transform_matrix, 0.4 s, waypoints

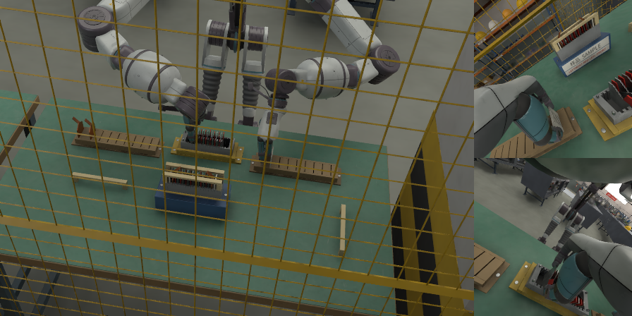R 597 -56 93, -1 0 -100, -100 3 1, 29, tips 22 24 153, 22 91 155, 9 56 80. L 631 194 70, 0 0 -100, -100 1 0, 28, tips 22 -24 153, 22 -91 155, 9 -54 87. Base. Camera 2002 209 1420, -70 -5 -71, -14 99 6
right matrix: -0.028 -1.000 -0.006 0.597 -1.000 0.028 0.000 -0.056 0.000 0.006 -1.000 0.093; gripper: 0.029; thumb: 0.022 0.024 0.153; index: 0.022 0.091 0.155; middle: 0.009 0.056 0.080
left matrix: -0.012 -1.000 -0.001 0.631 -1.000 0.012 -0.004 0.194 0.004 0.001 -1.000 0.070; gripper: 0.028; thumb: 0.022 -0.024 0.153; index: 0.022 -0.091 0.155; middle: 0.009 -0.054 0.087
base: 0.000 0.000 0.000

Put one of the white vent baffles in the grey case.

right matrix: -0.028 -1.000 -0.004 0.596 -1.000 0.028 0.000 -0.057 0.001 0.004 -1.000 0.076; gripper: 0.013; thumb: 0.022 0.030 0.152; index: 0.023 0.085 0.154
left gripper: 0.014; thumb: 0.022 -0.030 0.152; index: 0.023 -0.085 0.154; middle: 0.009 -0.054 0.081
